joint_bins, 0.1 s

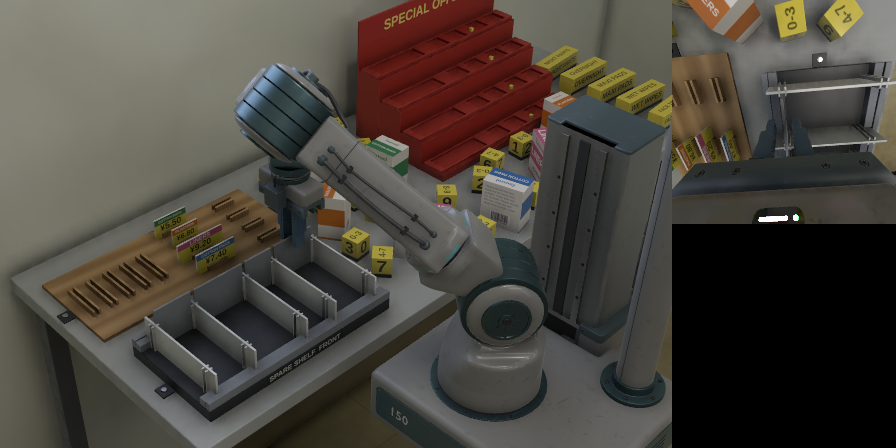R joints 42 45 -67 118 53 55 42, 40 -436 88, 0 0 -100, 1 100 0, 20. Torso joints 544. Base. Camera 965 612 1115, -57 -58 -58, -72 70 0

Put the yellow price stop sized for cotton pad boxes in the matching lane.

126 127 126 124 125 132 133 47 128 128 128 128
